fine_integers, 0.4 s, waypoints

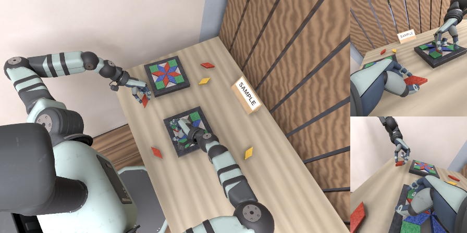R 381 98 58, -52 29 -81, 42 90 5, 31, tips 12 9 105, 13 69 105, 5 37 62, -8 34 55. L 358 289 65, -11 -58 -81, -98 19 0, 14, tips 13 -21 104, 13 -56 105, 5 -38 52, -8 -36 47. Base. Camera 234 -135 906, 21 31 -93, 83 -56 0
38051,9763,5773,-5303,-24720,-2387,3138,1206,909,10452,1252,6930,10514,496,3684,6230,-814,3408,5550,35771,28931,6500,16598,-20100,5417,1351,1259,-2089,10414,1280,-5642,10517,521,-3759,5229,-824,-3584,4686,0,0,0

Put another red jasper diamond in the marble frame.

28894,6992,4631,-11382,-22813,-3850,3163,1212,820,10448,1253,6983,10513,478,3717,6153,-815,3407,5560,44458,14882,6901,16595,-20148,5379,0,1374,-3015,10217,1479,-4685,10234,519,-3761,5220,-822,-3587,4679,13,-10,0
